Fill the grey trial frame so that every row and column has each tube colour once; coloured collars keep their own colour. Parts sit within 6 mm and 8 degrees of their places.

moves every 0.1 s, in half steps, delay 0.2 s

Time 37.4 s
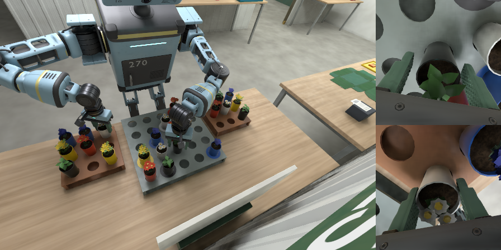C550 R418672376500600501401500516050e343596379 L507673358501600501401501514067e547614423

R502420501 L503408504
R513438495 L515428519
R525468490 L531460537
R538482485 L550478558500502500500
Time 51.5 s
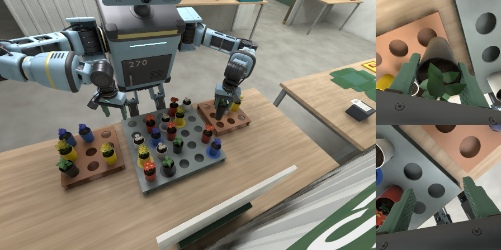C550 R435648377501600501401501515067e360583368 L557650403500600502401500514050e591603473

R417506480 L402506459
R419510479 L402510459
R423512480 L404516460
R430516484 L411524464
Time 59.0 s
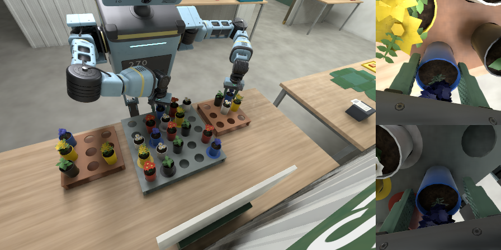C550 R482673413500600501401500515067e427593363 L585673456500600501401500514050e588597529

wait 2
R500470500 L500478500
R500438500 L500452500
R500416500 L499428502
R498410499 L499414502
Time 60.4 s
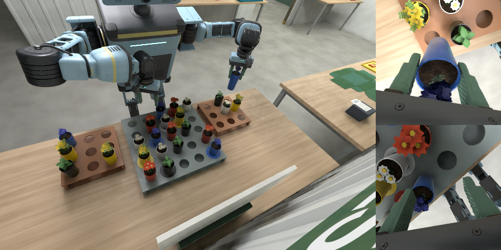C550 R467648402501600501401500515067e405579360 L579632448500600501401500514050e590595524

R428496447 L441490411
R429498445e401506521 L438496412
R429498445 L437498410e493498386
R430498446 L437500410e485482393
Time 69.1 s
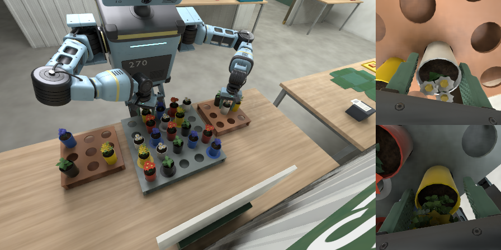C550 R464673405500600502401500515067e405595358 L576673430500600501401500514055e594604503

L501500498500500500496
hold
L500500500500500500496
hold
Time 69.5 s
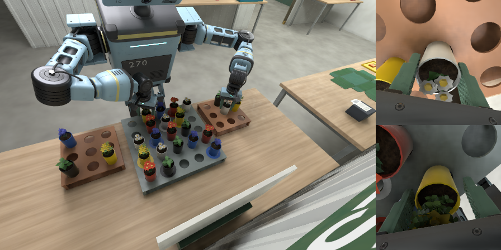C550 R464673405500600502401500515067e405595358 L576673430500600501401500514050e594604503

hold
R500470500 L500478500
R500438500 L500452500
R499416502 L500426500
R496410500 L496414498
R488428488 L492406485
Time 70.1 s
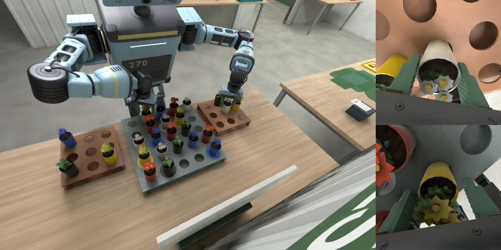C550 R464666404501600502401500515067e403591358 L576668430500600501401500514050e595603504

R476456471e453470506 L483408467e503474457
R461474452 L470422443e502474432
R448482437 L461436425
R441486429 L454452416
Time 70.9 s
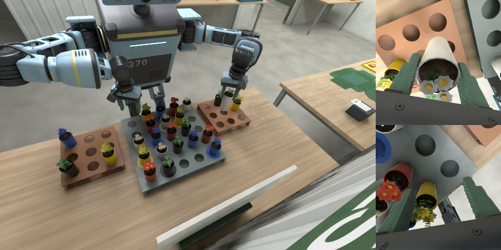C550 R449647386501600502401500515067e375582363 L564637409500600501401500514050e593595479

R438498426e433508532 L451486405
R440498426e438506532 L451490405
R440498426e449508531 L451490405
R437504427 L450498407
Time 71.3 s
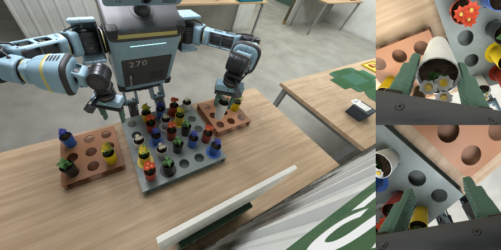C550 R436646370501600502401500516067e358585369 L554634388500600502401500514050e585591456

R441502425 L452492406
R440508426 L453506408
R440504427 L457508415
R440508427 L466532432
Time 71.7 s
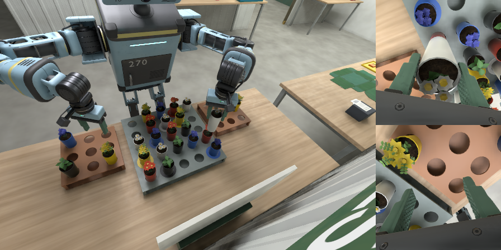C550 R422647353501600501401500516067e348588376 L543632367500600501401500514050e570589437

R441512429 L477560451
R446516434 L488586470
R452520439 L494596484
R463526453 L499590493
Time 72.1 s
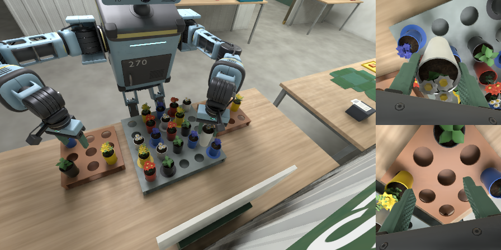C550 R409648337501600501401500516067e343590379 L535639351501600501401501514050e554592425

R475530470e501500498 L501570498e498532499
R487520485 L500540500e502514501
hold
R500498500 L502496501
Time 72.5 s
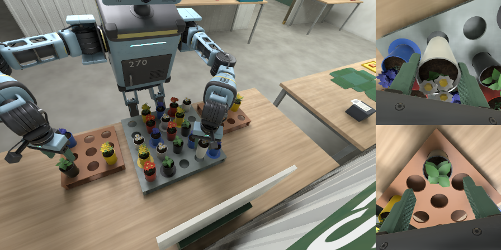C550 R400654326501600501401500516067e343592379 L534658349501600501401501514050e552602424

hold
hold
hold
R502522496498500499496 L500512500
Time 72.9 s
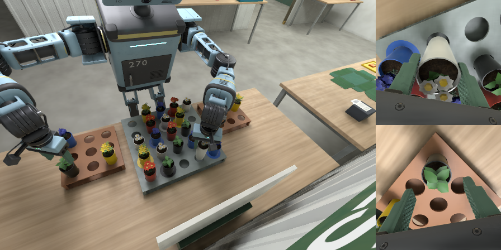C550 R400655325500600501401500516067e343592379 L534660349501600501401501514050e552602424

R503546495 L502526501
R502562496500498500496 L502542501
R501566498 L500552500
R500556500 L497548501
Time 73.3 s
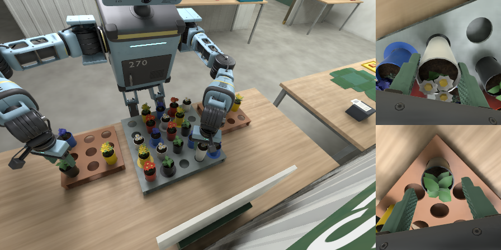C550 R400662325501600500401501516059e344593378 L534664349501600501401501514050e552604424

R500538500 L500534500
R500520500 L500516500
hold
hold
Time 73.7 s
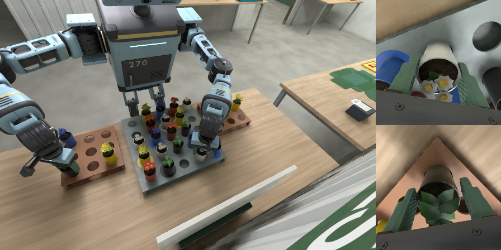C550 R400672325501600500401501515059e346596377 L534673349501600501401501514050e550609424

R500500500500500500496 L500502500500500500517
L500502500
R500500500500500500496
hold
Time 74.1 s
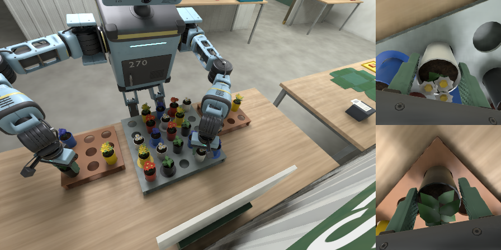C550 R400673325501600500401501515055e346597377 L534673349501600501401501514059e550609424

R500500500500500500496
hold
hold
hold
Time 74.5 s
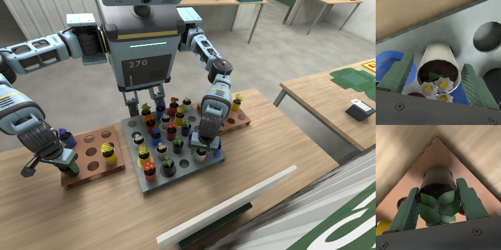C550 R400673324501600500401501515050e346597377 L534673349501600501401501514067e550610424

R500476500500500500496 L500472500
R500450500e492478507 L500440500
R500426500 L500412500
R501418503 L502406505e513448502
R508436515 L513426520e529458514
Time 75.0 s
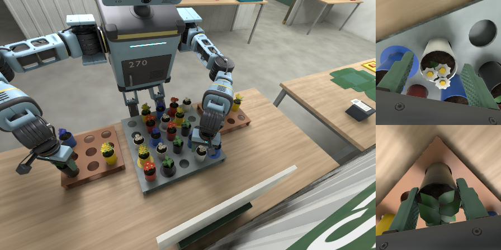C550 R400665324501600500401501515050e345595377 L534665349501600501401501514067e551606424

R517460528 L526454537e550476531
R531476546 L544470561
R544482561 L556480582
R548484570 L562484592
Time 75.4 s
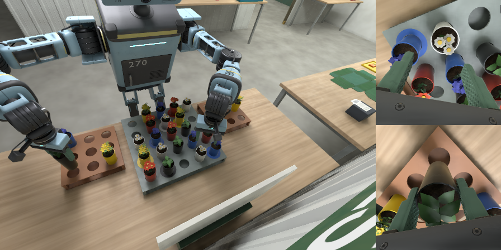C550 R403653329501600500401501515050e343591379 L538650355501600500401501514067e558598427

R548488575 L562490592
R550492575 L562496592e569496587
R550496575 L562498592e561494590
R550496575500500500500 L562498592
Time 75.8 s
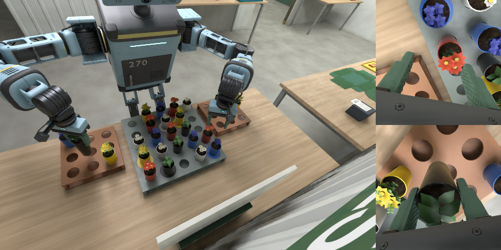C550 R413651345500600500401501515050e343591379 L551647375501600500401501514067e576598444

R548498575 L562500592
R549500573e531490477 L562500592
R550502575e535484475 L562502592
R550502575e545486471 L561504590
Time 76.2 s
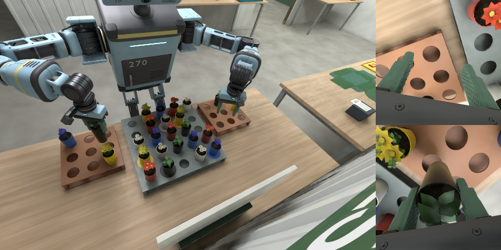C550 R424650362500600500401500515050e347590376 L565647395501600500401501514067e589597465

R548504575e551490469 L562504592
R549506573e560492467 L560506591
R548510570e569492467 L559510589
R543516567e570496470 L560518587
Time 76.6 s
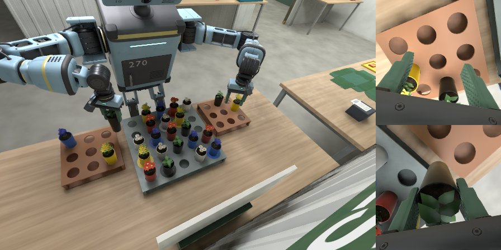C550 R435651378500600500401500515050e357587370 L578648416500600501401500514067e595598488

R537520560 L556522581
R530526543 L541528562
R519530529 L526534542
R509518513 L514522518
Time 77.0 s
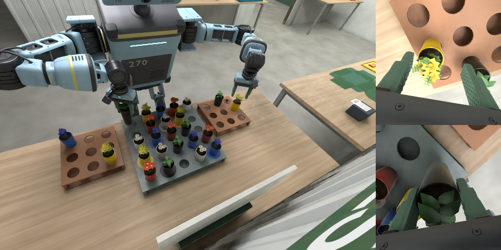C550 R444655393500600500401500515050e372586363 L591652434500600501401500514067e594597509

hold
L500500500
hold
R500502500 L500504500498500499496
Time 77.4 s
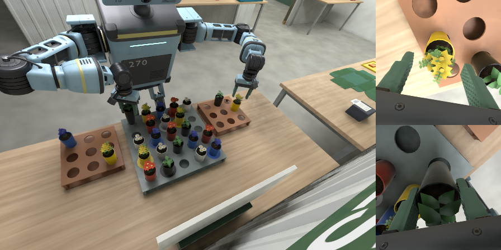C550 R446659395500600500401500515050e378588361 L593656438500600501401500514067e593598515

R499512502 L499522502
R498526504 L496544503500500500496
R498542504 L497558501502500501500
R500552500e506530496 L501564498
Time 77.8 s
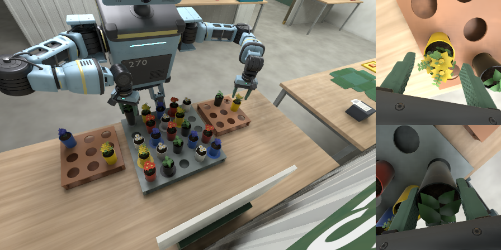C550 R446661396500600500401500515050e378589361 L593659439501600500401500514059e593598515

R500548500e508524497 L501556498
R500536500e505518498 L500540500
R500518500 L500518500
hold
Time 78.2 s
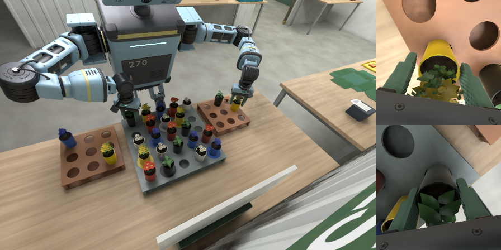C550 R446671396500600500401500515050e379595360 L593672438500600501401500514059e593601514

L500500500
R500500500500502500517 L500500500500500500496
hold
L500500500500500500496
hold
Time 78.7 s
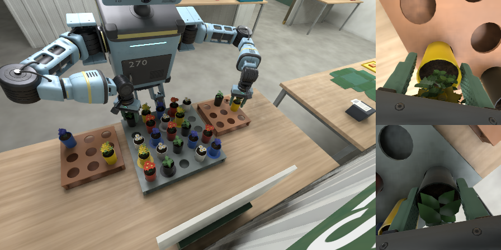C550 R446673396500600500401500515050e380597360 L593673438500600501401500515055e593601513

L500500500500500500496
hold
L500500500500500500496
hold
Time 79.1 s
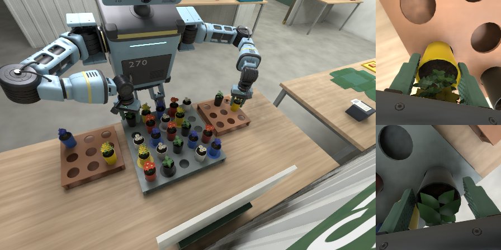C550 R446673396500600500401500516067e380597360 L593673438500600501401500515050e593602513

hold
R500472500 L500476500
R500440500 L500450500
R499416502 L499428502
R497408501e483442507 L496420500
R486430493e472454513 L486436489
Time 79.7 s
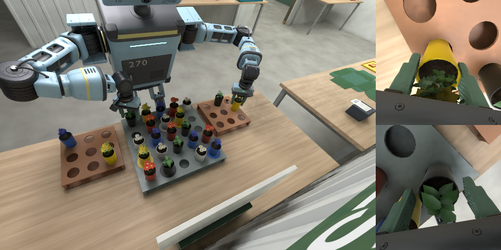C550 R446666396501600500401500516067e379593360 L593668438500600501401500514050e593600514

R469460481 L467462475
R448476461 L445480458e508496451
R430484448 L429486445e509496435
R418490449 L421490439
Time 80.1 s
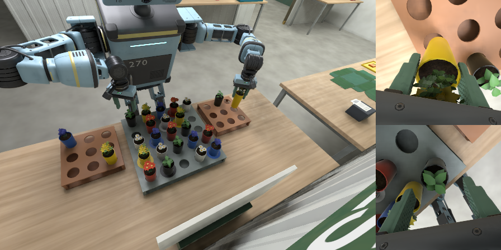C550 R442651394500600500401500516067e371584363 L589655436500600501401500514050e594599512

R414494454 L420494441
R412498457 L421496442
R411500459500498500500 L421498442
R413500455 L422500440e489500412
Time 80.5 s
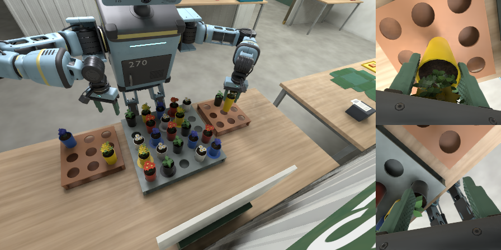C550 R425648383501600501401501516067e348588376 L573653423501600501401500514050e595599496

R414502452 L422502440e484498410
R416506453 L422504440
R418508454 L421506442
R420512454 L427508445
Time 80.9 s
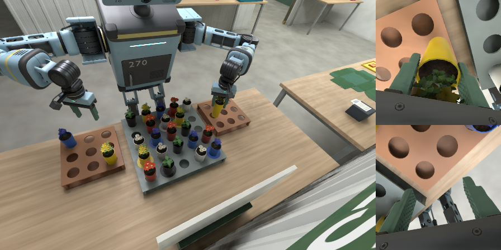C550 R406648373501600501401501515067e330594393 L555653410501600501401500514050e593599477

R427518458 L433516450
R446526469 L449524462
R465528481 L466528474
R483518489 L484518488
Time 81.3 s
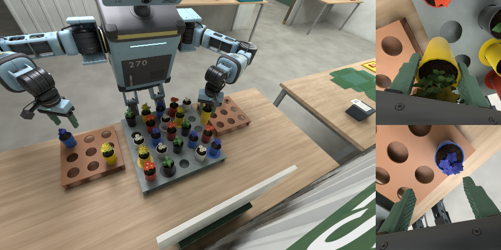C550 R388651362501600501401501515067e323598405 L539655398501600501401501514050e586602458

hold
hold
hold
R501524498500500500496 L501512498e497496496
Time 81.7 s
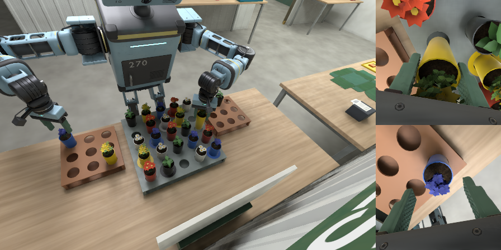C550 R383655359501600500401501515067e322599408 L535659394501600501401501514050e583604454

R500546496 L502526496501500498500
R499560497499500502496 L500542496
R500564500 L500552500
R500554500 L500548500
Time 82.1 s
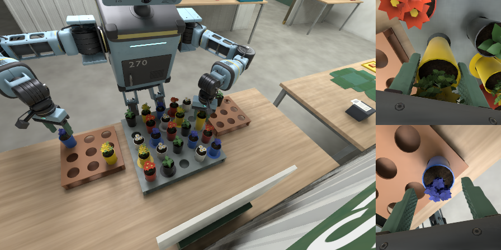C550 R383660359501600500401501515063e322599407 L535662394501600501401501514050e583604453

R500538500 L500534500
R500520500 L500518500
R500506500
hold
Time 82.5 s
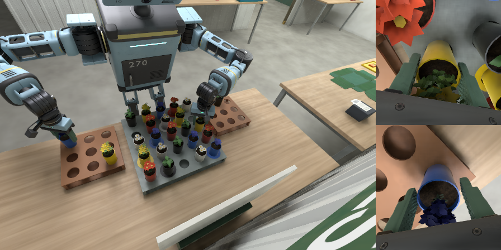C550 R383672359500600500401500515058e323599405 L535673394501600501401501515050e582610453

R499500502500500500496 L499500502500500500517
hold
R500498500500500500496
hold
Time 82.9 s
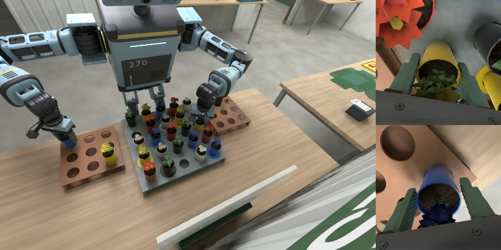C550 R383673359500600500401500515055e323599405 L535673394501600501401501515053e582610453

R500500500500500500496
hold
R500500500500500500496
hold
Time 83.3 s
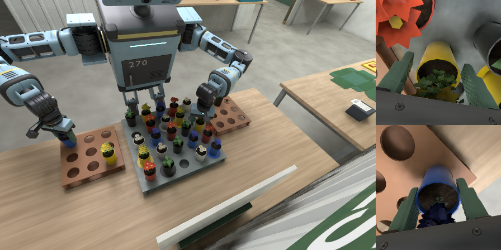C550 R383673359500600500401500515050e323599405 L535673394501600501401501515067e582610453

hold
R500478500 L500470500
R500452500e497504510 L500440500
R501428498e495506511 L500416500e505456498
R504420500 L503410504
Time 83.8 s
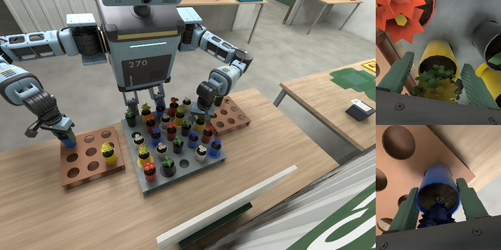C550 R383669359500600500401500515050e323599405 L535669394501600501401501514067e582609453

R520436505 L509428513
R539464510 L517462528
R566478514 L529478545
R586484519 L537484560
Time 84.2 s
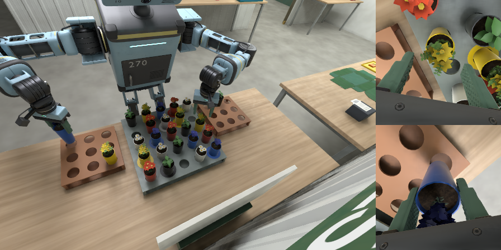C550 R386655360500600500401500515050e323599406 L536653396501600501401501514067e584600454

R593490523 L544490570
R595494524e555472424 L547492574
R595496524e565472425 L547496574
R596496522e572472426 L547498574
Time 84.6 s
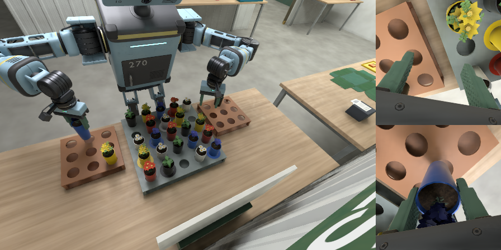C550 R405652364500600500401500515050e330595393 L544649409501600501401501514067e590599468

R595500524e583476429 L546502575
R596502522e588476434 L546504575
R596502522 L545504573
R593506523 L545510573
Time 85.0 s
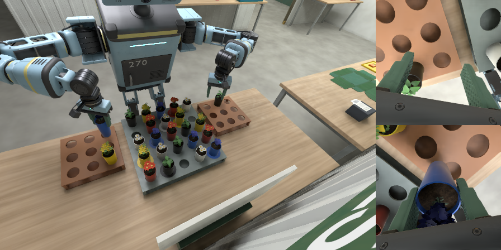C550 R426652370500600500401500515050e347589376 L555649426501600501401501514067e595598488

R590508521 L541512567
R581516521 L536518559
R562524514e571502477 L527524544
R540528508 L519528529
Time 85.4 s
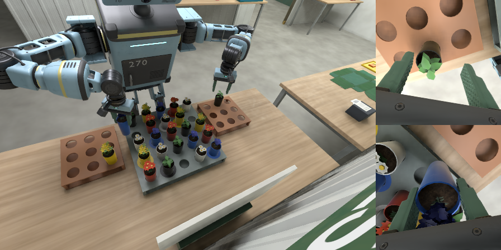C550 R447654375500600500401500515050e368587364 L564651442501600501401501514067e594598510

R519516502 L508518515
R504504502 L503504504
hold
L500500500
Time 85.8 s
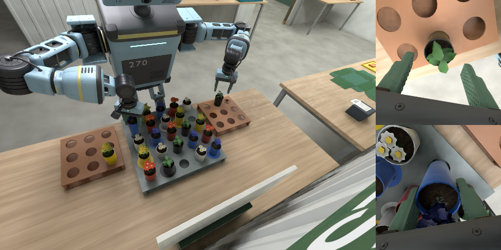C550 R454659377500600500401500515050e380588360 L568656447501600501401501515067e592598520

R500500500 L500504500500500500496
R501510503 L500522500
R502526505501502498500 L499544502501500503496
R500544504 L499560502501500503496
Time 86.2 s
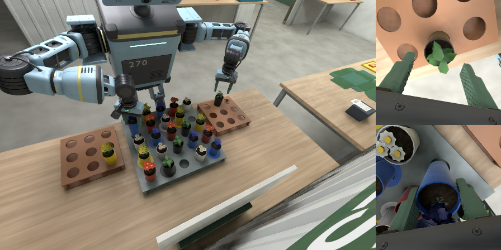C550 R454659377500600500401500515050e380588360 L568656447501600501401501515063e592598520

R499552502500500500500 L500564500
R499548502 L500554500
R500536500 L500538500
R500518500 L500520500
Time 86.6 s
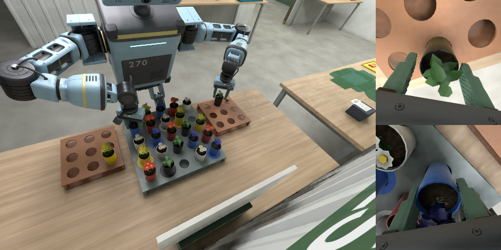C550 R455669378501600501401501516050e381593360 L567669448500600502401499515059e592600519

hold
hold
R500500500502500501517 L500500500500500500496
hold
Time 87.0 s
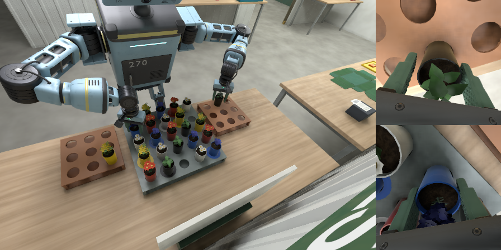C550 R455673378501600500401501516050e382596360 L568673448500600502401500515059e592601518

R500500500500500500500 L500500500500500500496
hold
L500500500500500500496
hold
